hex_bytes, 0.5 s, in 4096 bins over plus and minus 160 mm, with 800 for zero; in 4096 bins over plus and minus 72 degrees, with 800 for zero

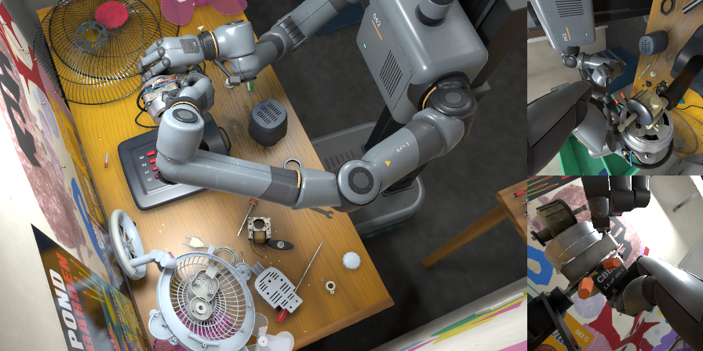R -222 990 637, -82 54 -20, -46 -82 -35, 0, tips 15 43 123, 24 48 124, 6 47 121, -14 43 56. L -144 944 575, -60 49 63, -80 -28 -54, 5, tips 17 -31 108, 25 -61 109, 6 -44 75, -13 -40 67. Base. Camera 1384, 3 93 38, 100 -4 0

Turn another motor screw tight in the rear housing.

800800800800800800FF98008008008008008008008008008008008007F880481A89D77C775FFF8008047F97FC87F801800800800800800800800800800
